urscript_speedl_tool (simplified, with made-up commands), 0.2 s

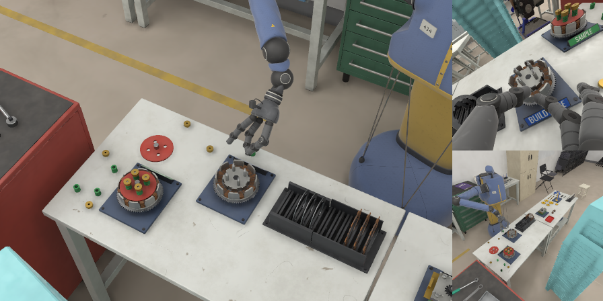R 33 1623 1271, -43 57 -70, -55 45 70, 45, tips 0 -5 173, 15 103 172, -15 23 178. Base. Camera 1749, -2 79 62, 100 3 0

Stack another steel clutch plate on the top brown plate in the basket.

speedl(in_tool([0.003, -0.112, -0.039, -0.01, -0.02, 0.08]), a=5)
rq_move(178)
set_thumb([0.000, 0.000, 0.000])
set_index([0.000, 0.000, 0.000])
set_middle([0.000, 0.000, 0.000])
set_base([0.000, 0.000, 0.00])
